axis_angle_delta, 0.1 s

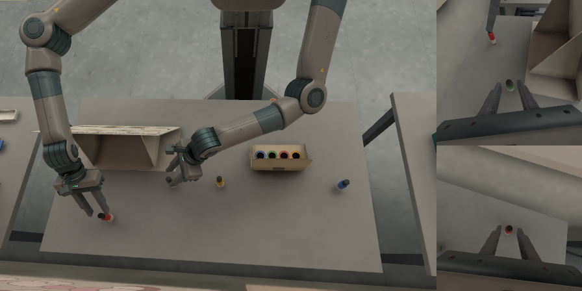R 771 -492 955, 48 9 -87, 18 -98 0, 45. L 642 -254 952, 18 -55 -82, -95 -32 0, 44. Base. Camera 879 -19 1858, -37 -8 -93, -5 100 -6

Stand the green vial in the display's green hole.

right position: 1.0 0.3 -1.7; rotation: -0.67 -0.68 -0.28 0.3; gripper: 4.0
left position: 0.4 -1.1 -1.6; rotation: -0.91 -0.42 -0.01 0.5; gripper: 4.0
base: 0.0 0.0 0.0
